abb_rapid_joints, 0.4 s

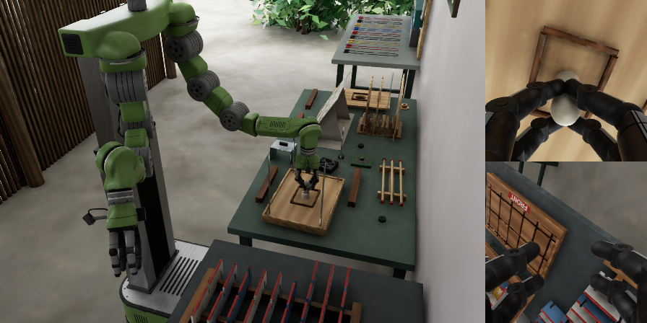R joints 62 -13 76 67 141 117 -39, 328 -666 351, 27 -50 -82, -38 73 -57, 46, tips 18 -31 146, 18 31 147, -18 31 147, -18 -31 147. L joints -7 25 13 59 139 120 158, 589 136 90, 0 0 -100, -98 -21 0, 0, tips 19 5 147, 18 -8 147, -18 -7 147, -18 7 146. Torso joints 734. Base. Camera 846 -1237 1085, -30 79 -54, 94 33 -4
T_ROB_R: MoveAbsJ [62.4,-13.3,75.9,67.3,141.3,116.6,-39.1], vmax, fine, tool0;
T_ROB_R: g_MoveTo 46.0;
T_ROB_R: Set_thumb [18.4,-31.2,146.5];
T_ROB_R: Set_index [18.4,30.8,146.6];
T_ROB_R: Set_middle [-18.4,30.8,146.6];
T_ROB_R: Set_ring [-18.4,-30.7,146.8];
T_ROB_L: MoveAbsJ [-6.9,24.9,13.5,59.1,138.8,120.2,158.0], vmax, fine, tool0;
T_ROB_L: g_MoveTo 0.0;
T_ROB_L: Set_thumb [19.0,5.0,146.9];
T_ROB_L: Set_index [18.4,-8.0,147.0];
T_ROB_L: Set_middle [-18.4,-7.0,146.7];
T_ROB_L: Set_ring [-18.4,7.1,146.3];
Set_torso [734.1];
Set_base [0.0,0.0,0.0];

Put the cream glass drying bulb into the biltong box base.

T_ROB_R: MoveAbsJ [62.4,-13.4,75.9,67.4,141.2,116.6,-39.1], vmax, fine, tool0;
T_ROB_R: g_MoveTo 46.1;
T_ROB_R: Set_index [18.4,30.6,146.9];
T_ROB_R: Set_middle [-18.4,30.6,146.9];
T_ROB_R: Set_ring [-18.4,-31.0,146.9];
T_ROB_L: MoveAbsJ [-6.8,25.0,12.7,58.8,139.7,118.7,158.9], vmax, fine, tool0;
T_ROB_L: Set_thumb [18.2,-0.7,144.3];
T_ROB_L: Set_index [18.4,0.8,143.4];
T_ROB_L: Set_middle [-18.4,0.3,143.4];
T_ROB_L: Set_ring [-18.4,0.3,143.7];
